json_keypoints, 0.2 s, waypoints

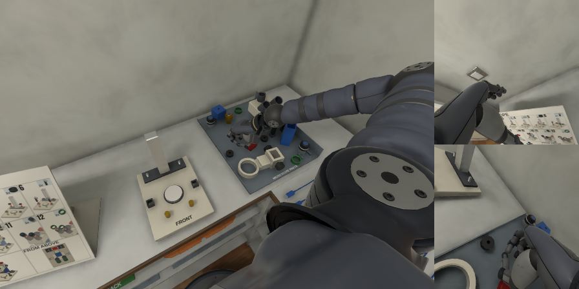R 435 -439 38, 0 0 -100, 96 28 0, 3, tips 18 33 107, 19 58 108, 6 44 67, -10 42 60, -21 40 54. L 550 200 443, 0 0 -100, -100 0 0, 96, tips 15 12 123, 21 -106 124, 4 -106 125, -13 -107 122, -28 -104 102. Base. Head -40 50. Camera 109 -50 644, 49 -41 -77, -64 -76 0
{"right": {"points": [435.9, -438.7, 157.8, 424.5, -441.8, 37.8, 446.5, -435.4, 37.8], "thumb": [18.1, 33.1, 106.7], "index": [18.7, 58.0, 108.3], "middle": [6.0, 44.1, 66.9], "ring": [-10.2, 41.7, 60.1], "little": [-21.3, 40.3, 54.2]}, "left": {"points": [550.3, 199.9, 563.3, 492.2, 199.9, 443.3, 608.2, 200.0, 443.2], "thumb": [15.1, 12.0, 123.1], "index": [21.1, -105.7, 124.2], "middle": [4.0, -106.2, 125.3], "ring": [-12.5, -106.9, 121.6], "little": [-28.1, -104.4, 102.2]}, "base": [0.0, 0.0, 0.000], "head": [-0.701, 0.880]}

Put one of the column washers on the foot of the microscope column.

{"right": {"points": [436.0, -438.8, 185.6, 425.8, -441.6, 65.6, 445.5, -435.9, 65.6], "thumb": [17.9, 34.2, 105.6], "index": [19.2, 55.0, 106.7], "middle": [6.0, 44.2, 66.7], "ring": [-10.3, 41.8, 60.5], "little": [-20.8, 40.3, 54.1]}, "left": {"points": [550.2, 200.0, 563.3, 492.1, 200.0, 443.3, 608.1, 200.1, 443.2]}, "head": [-0.700, 0.877]}
